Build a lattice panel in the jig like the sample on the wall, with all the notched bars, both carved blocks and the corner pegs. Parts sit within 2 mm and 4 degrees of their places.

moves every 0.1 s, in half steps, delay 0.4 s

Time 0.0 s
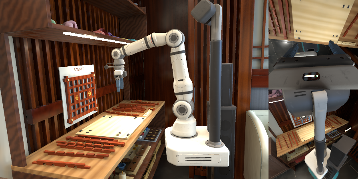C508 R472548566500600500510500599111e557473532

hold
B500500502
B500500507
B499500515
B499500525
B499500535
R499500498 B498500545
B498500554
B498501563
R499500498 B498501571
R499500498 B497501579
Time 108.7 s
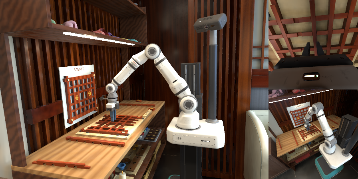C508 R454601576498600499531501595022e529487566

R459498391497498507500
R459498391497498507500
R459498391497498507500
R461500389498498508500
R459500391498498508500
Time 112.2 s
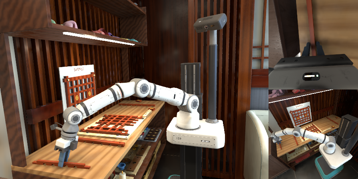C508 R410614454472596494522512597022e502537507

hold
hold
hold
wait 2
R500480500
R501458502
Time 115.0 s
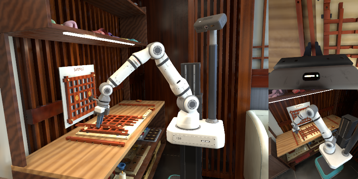C508 R442596536474597504529504596013e531486548

R536508591503502498500
R531520576503502498500
R523532557
R514536532
R503532512
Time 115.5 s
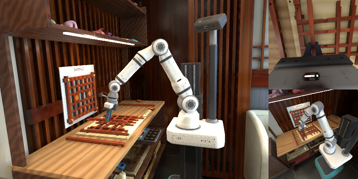C508 R451597560475597506530501595013e538482557

R500520500
R499510498
R500502500
hold
hold
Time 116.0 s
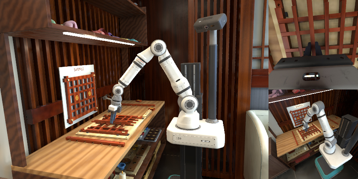C508 R454605568476597508530500595013e535483560

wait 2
R500500500
R500502500
R500508500
R500512500
R500514500
R500516500
R500516500
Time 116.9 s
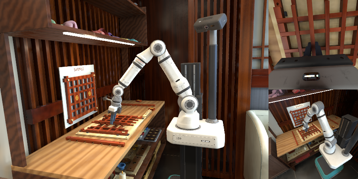C508 R454606568476597508530500595013e534484560

R500516500
R502514499
R500514500500500500510
R500506500500500500509
hold
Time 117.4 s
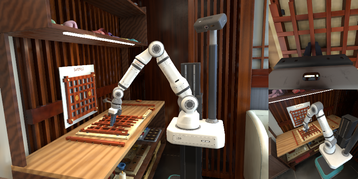C508 R454609568476597508531500595013e531485561

hold
hold
hold
R500482500
R499460498500500500510
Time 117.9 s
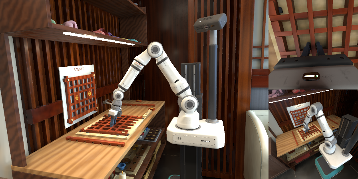C508 R454612567476597508531500595022e530486561

R496438483499500498500
R491432461499500496500
R483448430497500492500
R476472406495502489500
R471492394496502486500
R472498392496502486500
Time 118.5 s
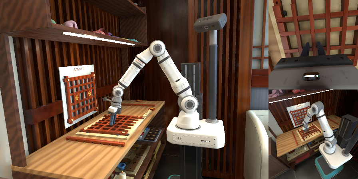C508 R453602565477597507531500595032e536482559

R473502393496502486500
R473502393494502487500
R474504395494500487500
R476508401494500487500
R479524413495502489500
